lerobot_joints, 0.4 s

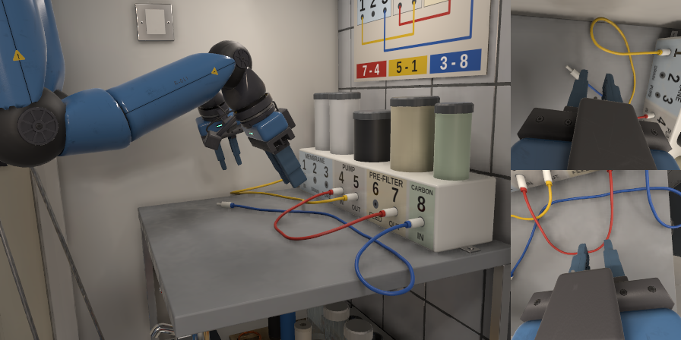R joints -24 0 109 -11 -83 23, 506 -72 122, 48 1 -88, 0 -100 -1, 26. L joints -10 -3 112 -19 -94 88, 474 221 112, 30 28 -91, 95 -17 25, 26. Torso joints 747. Camera 199 -763 277, 32 93 -18, 94 -33 -4
{"right_j1.pos": -24.1, "right_j2.pos": -0.1, "right_j3.pos": 109.4, "right_j4.pos": -11.1, "right_j5.pos": -82.6, "right_j6.pos": 23.0, "right_grip.pos": 28, "left_j1.pos": -10.0, "left_j2.pos": -2.6, "left_j3.pos": 111.7, "left_j4.pos": -19.4, "left_j5.pos": -94.0, "left_j6.pos": 88.3, "left_grip.pos": 28, "t1.pos": 746.8}

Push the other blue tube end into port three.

{"right_j1.pos": -15.1, "right_j2.pos": -16.3, "right_j3.pos": 126.7, "right_j4.pos": -6.7, "right_j5.pos": -82.2, "right_j6.pos": 14.3, "right_grip.pos": 28, "left_j1.pos": -11.4, "left_j2.pos": 9.4, "left_j3.pos": 93.5, "left_j4.pos": -19.4, "left_j5.pos": -111.2, "left_j6.pos": 126.8, "left_grip.pos": 28, "t1.pos": 746.8}
